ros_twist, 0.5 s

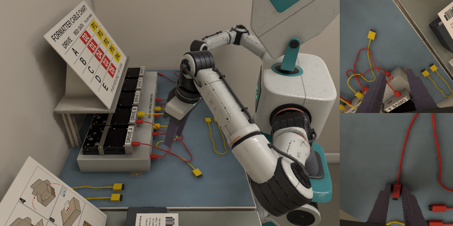R 396 -229 14, -7 -7 -100, 70 -71 0, 23. L 377 321 211, 25 -7 -97, 26 97 0, 44. Base. Camera 217 867 722, 24 -77 -60, -96 -29 -1

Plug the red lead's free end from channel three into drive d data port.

right_twist: {linear: {x: 0.000, y: 0.000, z: 0.020}, angular: {x: 0.00, y: 0.00, z: 0.00}}
right_gripper: {position: 0.000}
left_twist: {linear: {x: 0.000, y: 0.000, z: 0.000}, angular: {x: 0.00, y: 0.00, z: 0.00}}
left_gripper: {position: 0.044}
cmd_vel: {linear: {x: 0.000, y: 0.000}, angular: {z: 0.000}}
